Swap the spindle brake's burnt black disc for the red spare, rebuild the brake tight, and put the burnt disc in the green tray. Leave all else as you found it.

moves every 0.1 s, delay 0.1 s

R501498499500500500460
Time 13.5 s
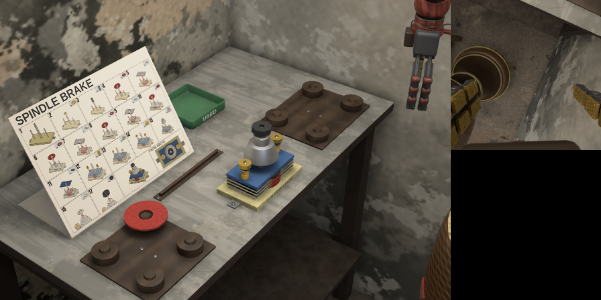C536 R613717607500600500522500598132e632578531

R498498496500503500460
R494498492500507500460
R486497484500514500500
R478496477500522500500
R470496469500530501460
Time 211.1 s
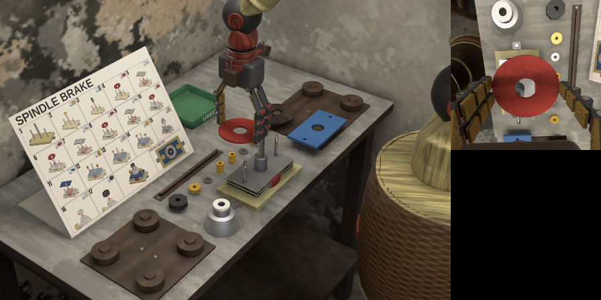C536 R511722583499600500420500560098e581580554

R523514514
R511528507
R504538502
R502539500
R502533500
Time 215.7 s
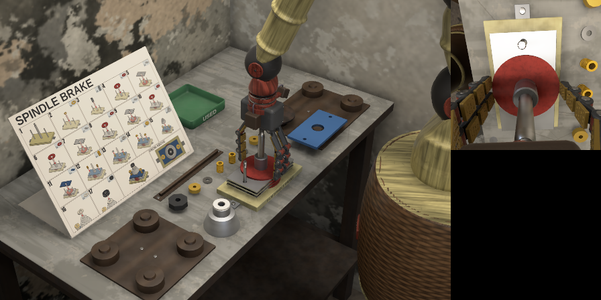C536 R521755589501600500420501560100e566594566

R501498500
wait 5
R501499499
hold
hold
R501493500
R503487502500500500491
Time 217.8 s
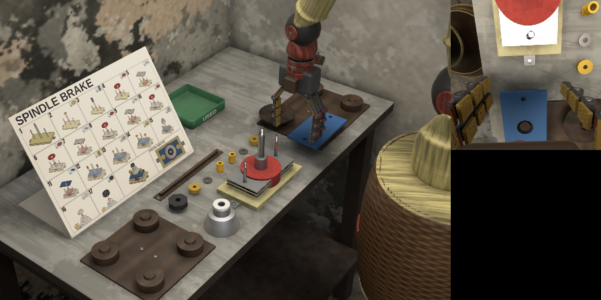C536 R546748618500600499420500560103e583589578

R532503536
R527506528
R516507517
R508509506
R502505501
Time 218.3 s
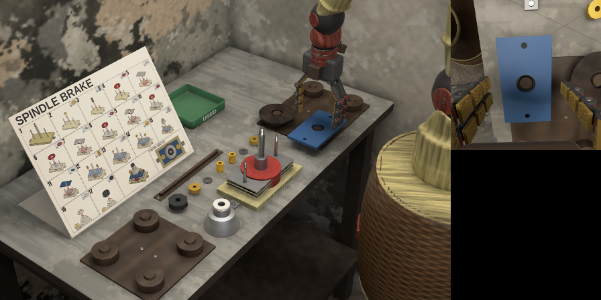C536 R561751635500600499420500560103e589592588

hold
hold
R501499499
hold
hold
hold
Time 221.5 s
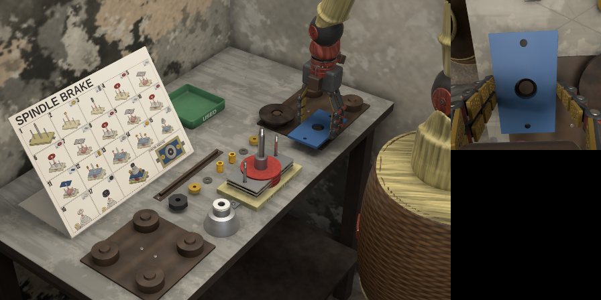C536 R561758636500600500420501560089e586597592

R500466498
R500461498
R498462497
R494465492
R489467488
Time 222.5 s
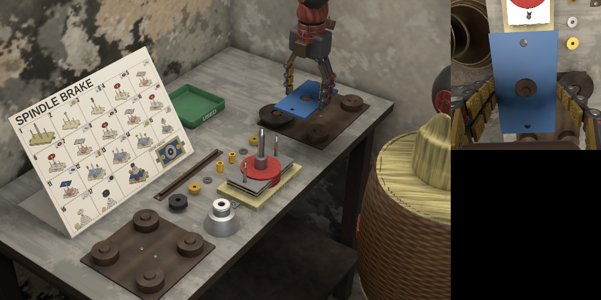C536 R549727621501600501420501560089e593580569

R466481460
R466482459
R466482459
R466486461
R469492464
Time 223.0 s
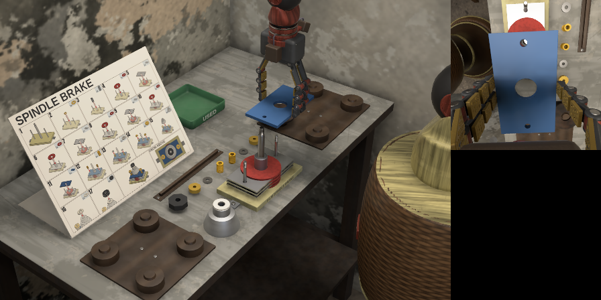C536 R529718598501600501420500560089e592576556

R476508472
R484522481
R493533491
R498536498
R501532500
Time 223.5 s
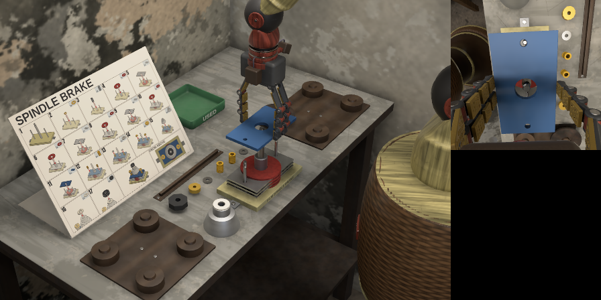C536 R521728588501600500420501560089e584579556

R502524500
R502515500
R502507500
R501504500
R501503500
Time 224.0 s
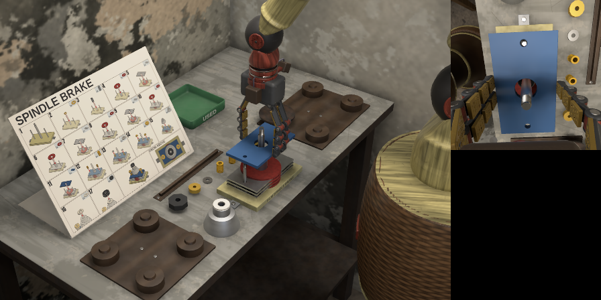C536 R521738588500600500420500560089e577584560

R501501500
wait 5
R501497500
hold
hold
hold
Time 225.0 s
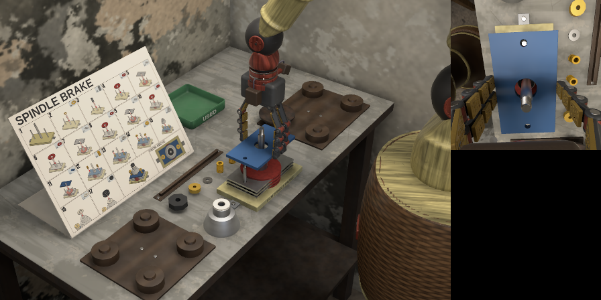C536 R521739589501600500420500560089e576585560

R502499500
R502500501
R501501501
R501500500
R501500500
R501500500
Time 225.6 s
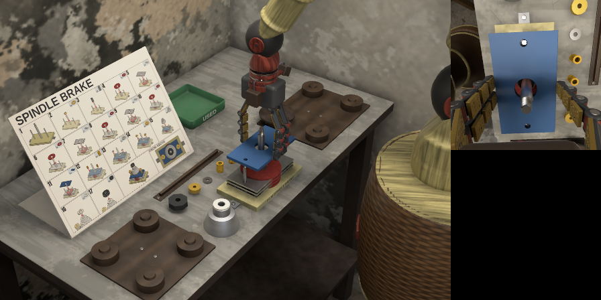C536 R522741589501600500420501560089e575586561

R501501500
R500501500
R500501500
R501500500
R502500499
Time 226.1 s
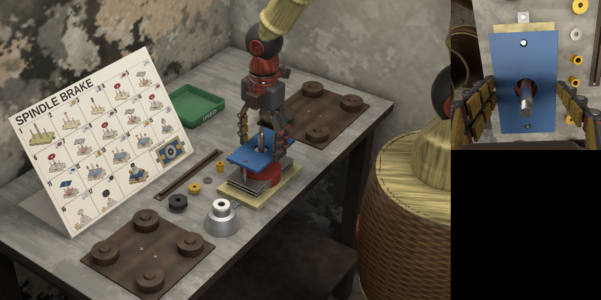C536 R521742589501600500420501560089e574587562

R501501499
R501501500
R501501500
R501501500
R501501500
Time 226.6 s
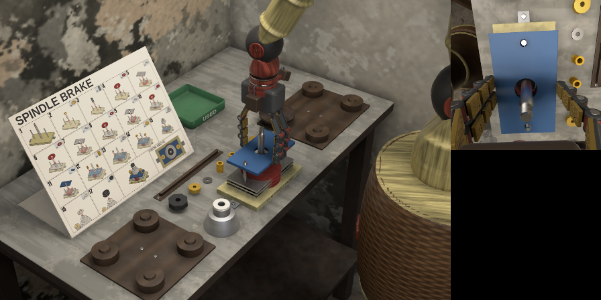C536 R522744589501600500420501560089e573587562

R501501500
R501501500
R501502500
R501502500
R501503499
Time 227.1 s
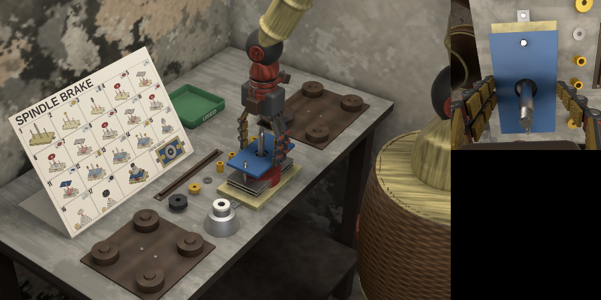C536 R522746589501600500420501560089e572588563

R501503499
R501503500
R501503500
R501503500
R501503500
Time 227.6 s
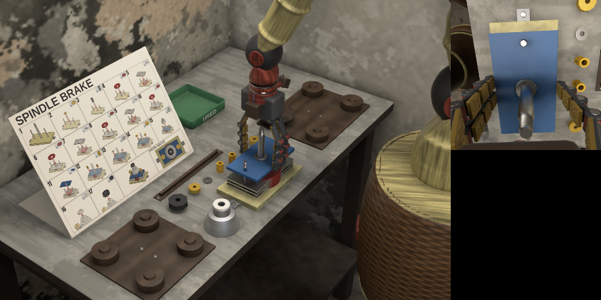C536 R522749589501600500420501560089e570590564

R501503500
R501503499
R501503499
R501503500
R501503500
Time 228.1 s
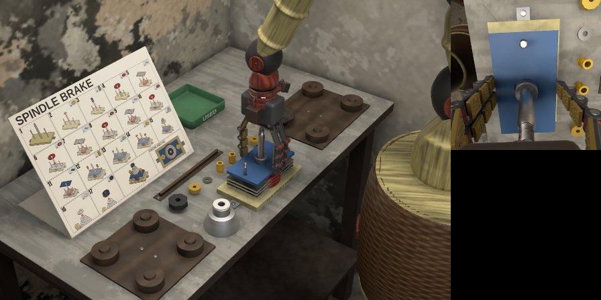C536 R522752589501600500420501560089e568592565

R501503500
R501503500
R501502500
R501498500
hold
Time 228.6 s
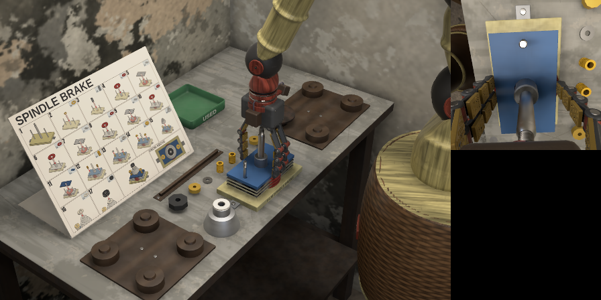C536 R522754589501600500420501560089e567593565

hold
hold
hold
hold
R501499500500500500513
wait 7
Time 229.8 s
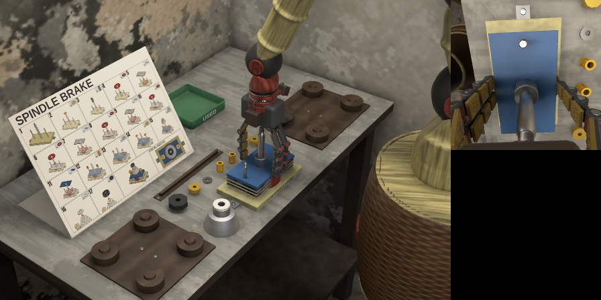C536 R522754589501600500420501560093e567593565

R501498499
hold
hold
hold
R501493500
R501487500
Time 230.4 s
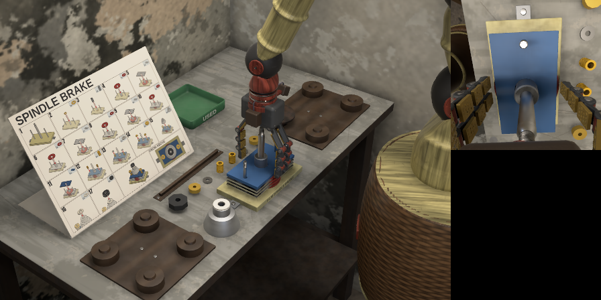C536 R522754589501600500420501560103e567593565

R501477500
R501470499
R501465500
R501464500
R500464500
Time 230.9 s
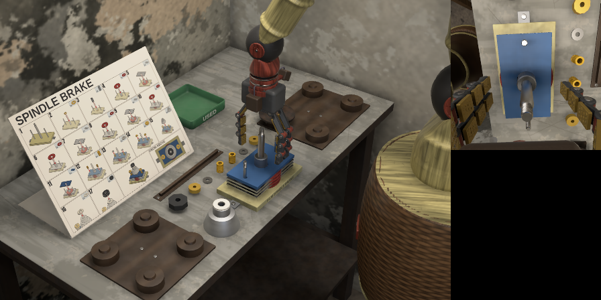C536 R522742589500600500420500560103e575586561

R500464499
R500464500
R498465501500500500460
R489470506500500500460
R479478510500500500460
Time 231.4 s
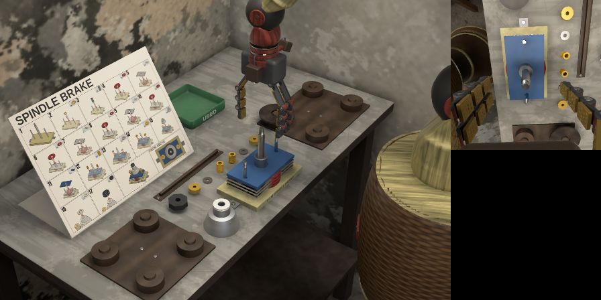C536 R521723589500600500420500560103e586578555

R467493515
R460508519500500500460
R461520519500500500460
R467528516500500500460
R478534511500500501460
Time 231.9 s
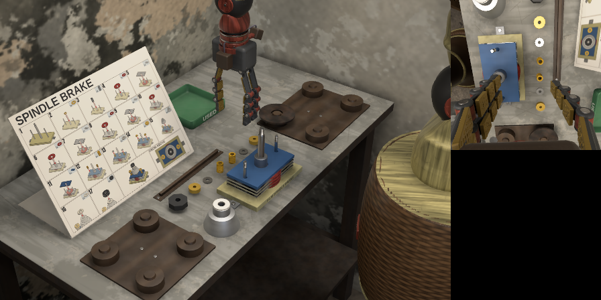C536 R503722597501600500420501560071e573583561

R488538506501500502467
R496541502
R500542500
R502540500
R502536500
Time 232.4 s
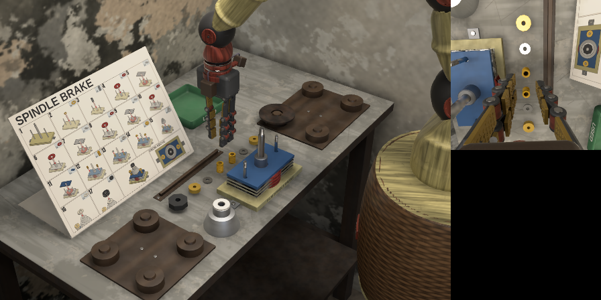C536 R496743600501600500420501560029e559595569

R502526500
R501515499
R501505499500500500500
hold
hold
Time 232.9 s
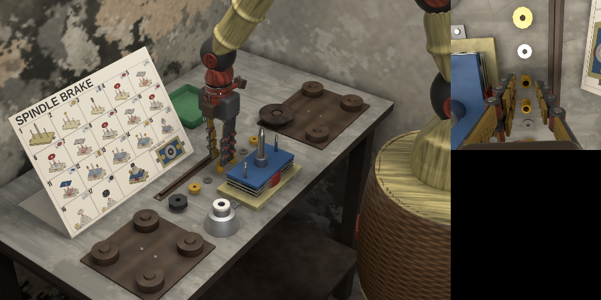C536 R496756600501600500420501560029e553602571

hold
R501502500
R501506500
R501511500
R501514500
R501513499
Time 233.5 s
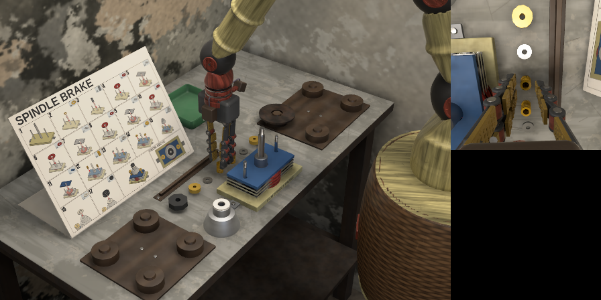C536 R496759600501600500420501560029e551604572

R501508500
hold
R501500499
hold
R501499499500500500481
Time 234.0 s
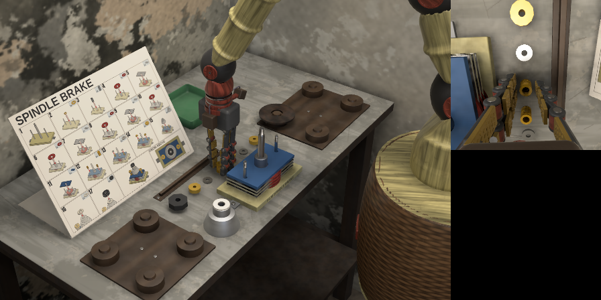C536 R496763600501600500420501560029e549607573

R501498500
hold
hold
hold
hold
hold
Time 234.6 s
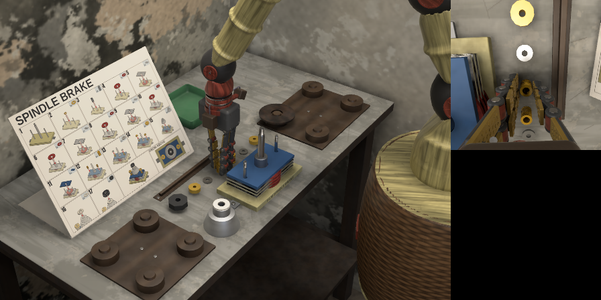C536 R496763600501600500420501560018e549607573

hold
hold
R501498500500500501493
hold
hold
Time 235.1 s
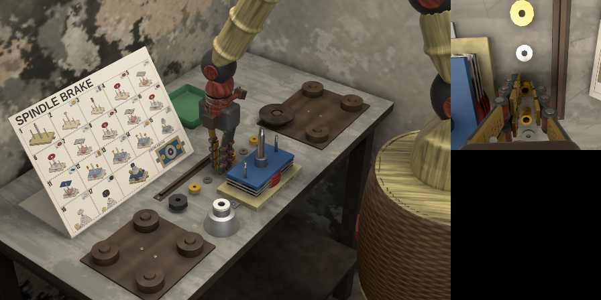C536 R496763600500600500420500560015e550607573

hold
hold
hold
hold
R501493499
R501487499
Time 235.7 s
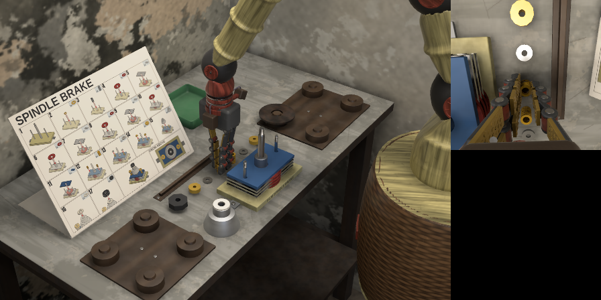C536 R496763600500600500420500560015e550607573

R501477498
R503470495
R506467491
R509468486
R513469478
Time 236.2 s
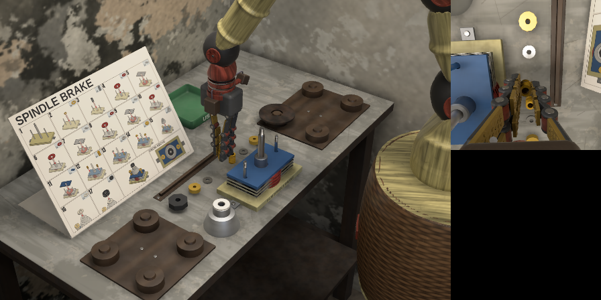C536 R498750597500600500420499560015e556599569

R518470471
R521472465
R523475464499500499504
R520483468
R516491475
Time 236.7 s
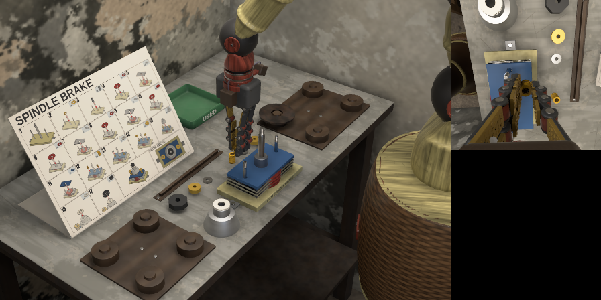C536 R508736581500600501420499560015e570586558

R510500485
R504505494
R502504499
R501501500
hold
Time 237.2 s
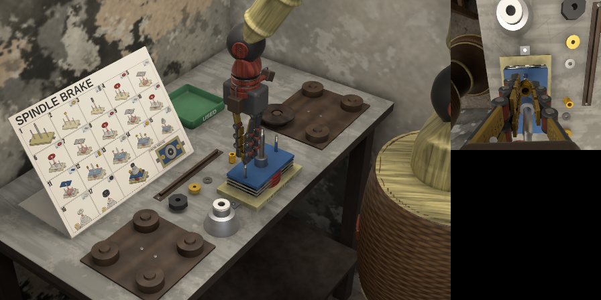C536 R511736576501600500420501560015e573585555

R502498500
hold
hold
R500502501
R500506501
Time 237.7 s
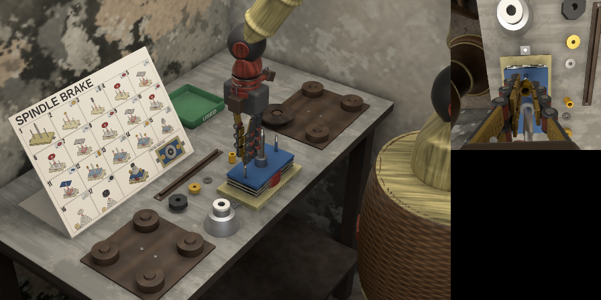C536 R512736576500600500420500560015e573585555

R501510501
R501512500
R501513500
R501514500
R502514500
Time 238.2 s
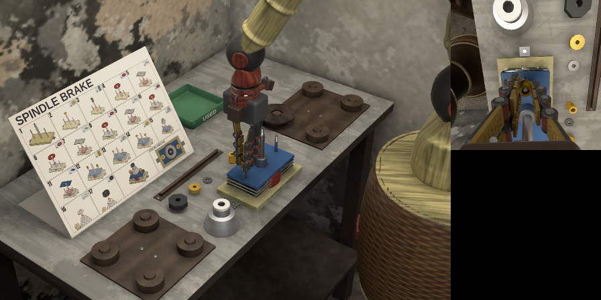C536 R511743576501600500420501560015e569588556

R501513500
R501509501
R501506500
R501502500
R502500500
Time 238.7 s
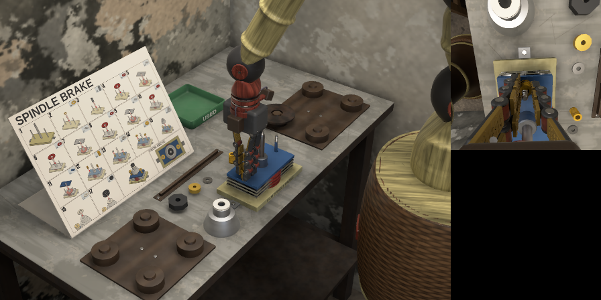C536 R511749576501600500420501560015e564591558

hold
hold
R501499500500500500514
hold
hold
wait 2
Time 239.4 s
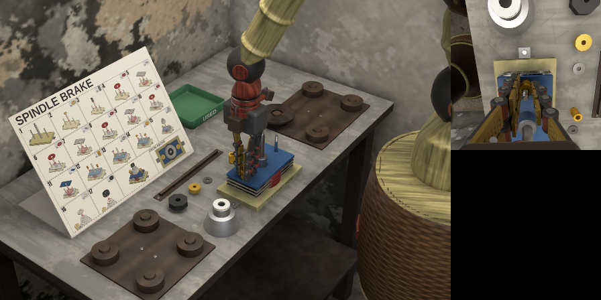C536 R511749576500600500420500560019e564591558

hold
hold
hold
R501492500
R501485500
R501475500
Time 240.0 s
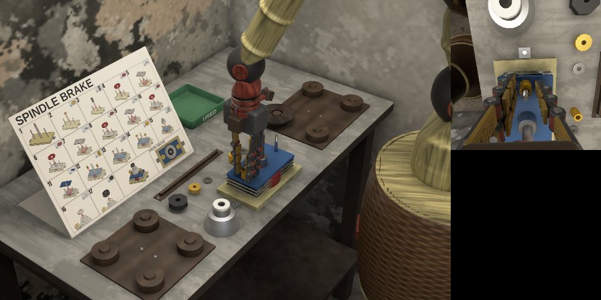C536 R511748576500600500420500560029e566590557

R501468501
R500463504
R500465509
R497471521
R494481533
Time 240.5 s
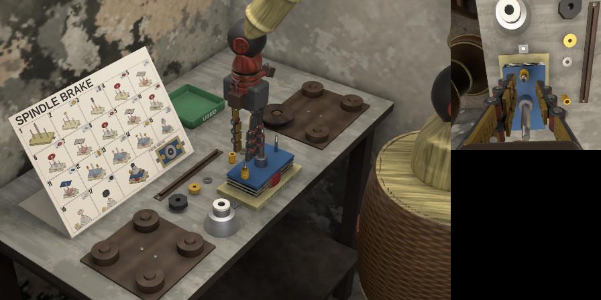C536 R511733577500600500420500560029e575583555

R491493545
R491504552
R491514551
R493522544
R496531531
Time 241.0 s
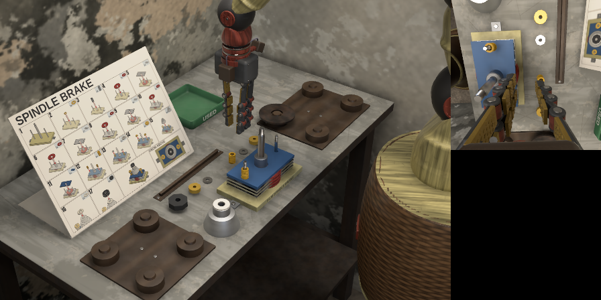C536 R506731600501600499420501560029e570587565

R498538518
R500541507
R501538501
R501529498
R501518497
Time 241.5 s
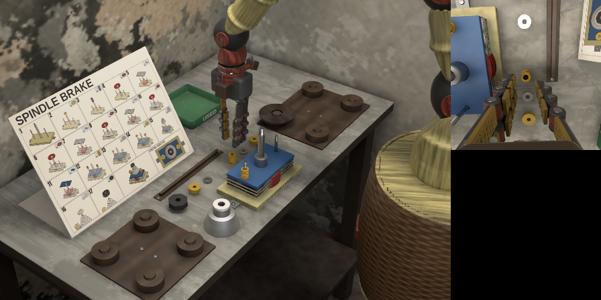C536 R504751610501600499420501560029e559599576

R501507498
hold
hold
hold
hold
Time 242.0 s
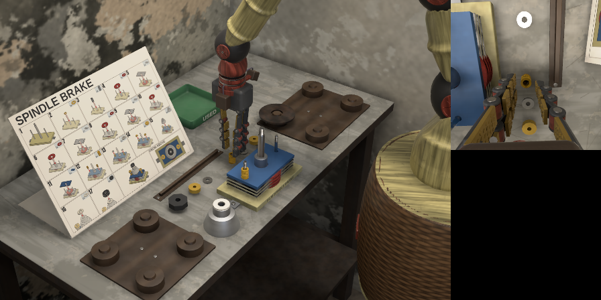C536 R504756610500600500420501560029e557602577

hold
R500499499
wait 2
R501498499
hold
R501500499
R501503499
R501508499
R501513500
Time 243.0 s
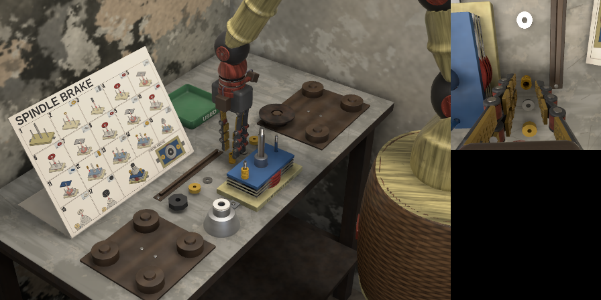C536 R504757609500600500420501560029e556602577

R500514500501500500500
R500510500
R501505499
hold
hold
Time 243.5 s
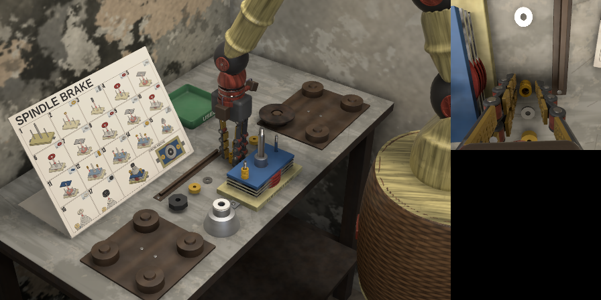C536 R504763610501600500420500560029e553606579

R501498499500500500480
hold
hold
hold
hold
hold
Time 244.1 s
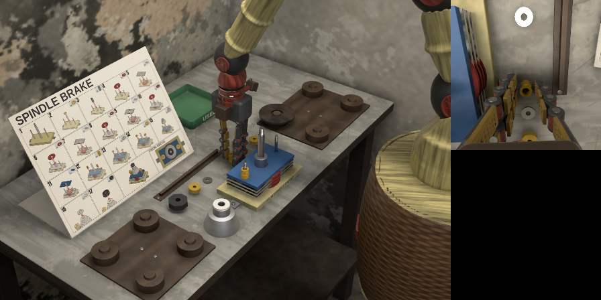C536 R504763609501600500420500560024e553606579

hold
hold
hold
R501498500500500500493
hold
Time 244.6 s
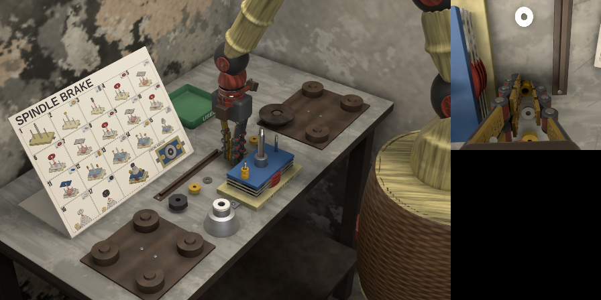C536 R504763609501600500420500560015e553606579

hold
hold
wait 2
R501493499
R501487499
R502477498
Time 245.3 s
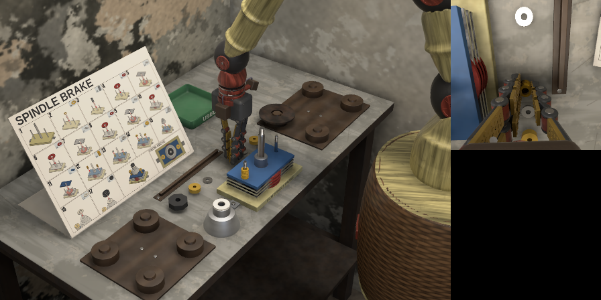C536 R504762610501600500420500560015e554606578

R505471497
R509467497
R516468495
R524468492
R532469490
